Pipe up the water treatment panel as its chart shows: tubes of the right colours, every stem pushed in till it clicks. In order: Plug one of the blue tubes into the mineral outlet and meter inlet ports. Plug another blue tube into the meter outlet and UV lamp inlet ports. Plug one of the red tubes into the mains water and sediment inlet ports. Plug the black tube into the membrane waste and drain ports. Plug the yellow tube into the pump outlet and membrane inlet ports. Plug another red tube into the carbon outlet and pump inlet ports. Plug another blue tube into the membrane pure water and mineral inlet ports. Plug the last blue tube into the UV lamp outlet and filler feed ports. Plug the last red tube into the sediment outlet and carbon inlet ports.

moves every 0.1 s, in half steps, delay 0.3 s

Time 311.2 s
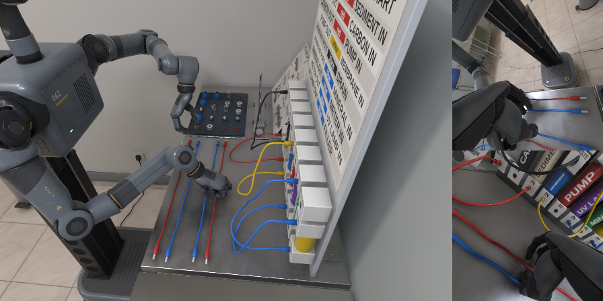C542 R486698411500600500599500487009t517528608i526564609m506544575r487540567e389662362 L462658463542590494578467554029t517476624i526430624m506431625r485430621e413609549

Rt500505500i499495500
hold
Ri499495500
Ri500495500
Ri500495500
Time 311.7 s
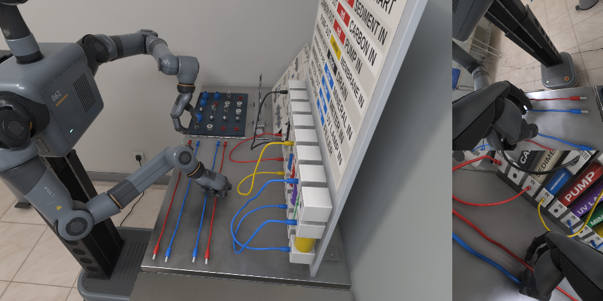C542 R486698411500600500599500487006t517530608i525561609m506544575r487540567e389662362 L462658463542590494578467554029t517476624i526430624m506431625r485430621e413609549

Rt501503500i500495500
Rt501504500i500495500
Rt501505500i500495500
Rt500505500i499495499
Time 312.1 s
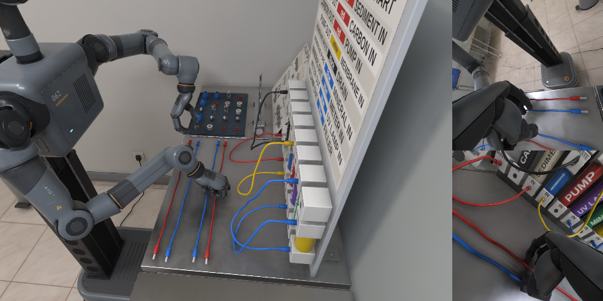C542 R486698411500600500599500487001t517532608i525555609m506544575r487540567e389662362 L462658463542590494578467554029t517476624i526430624m506431625r485430621e413609549

Rt500505500i499495499
Rt501503498i500497498
Rt501508496i499493495m500500497r500500498
Rt502513494i499489492r500500497
